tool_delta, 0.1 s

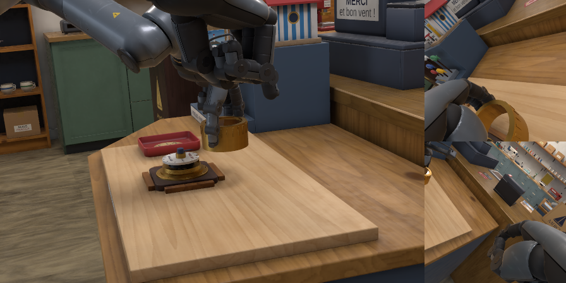R 8 110 523, 7 100 5, 81 -8 59, 0, tips 35 77 95, 30 110 120, 6 40 65, -13 38 60. L 2 239 942, 0 100 0, -38 0 -92, 71, tips 16 -5 124, 28 -93 125, 6 -92 124, -13 -42 57. Camera 1195, -2 26 96, 100 7 0

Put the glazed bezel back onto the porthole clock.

R500500500t500500500i500500500m500500500r500499501 L472495501500498458485t503477499i499513500m500511499r500500500
